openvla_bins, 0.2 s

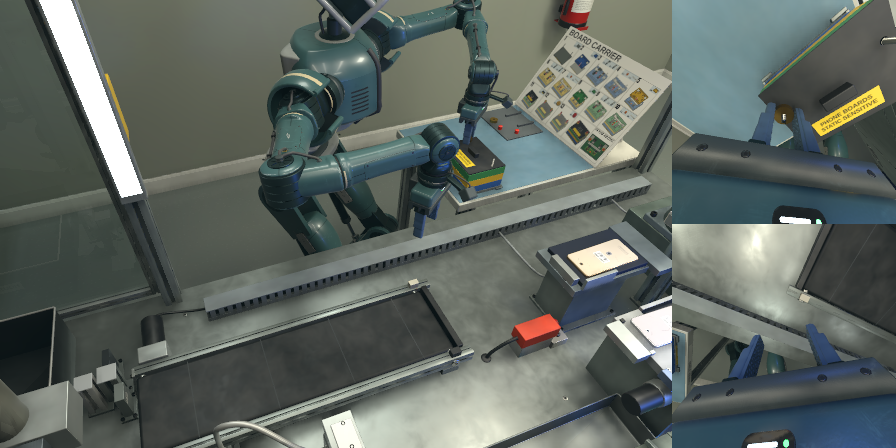R 197 -3 1062, 0 72 69, -55 58 -61, 60. L 399 -262 1456, 1 72 69, -52 59 -61, 25. Base. Camera 894, -1 -72 -69

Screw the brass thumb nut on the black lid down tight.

128 128 128 128 128 128 139 128 128 129 129 189 186 48 128 128 128
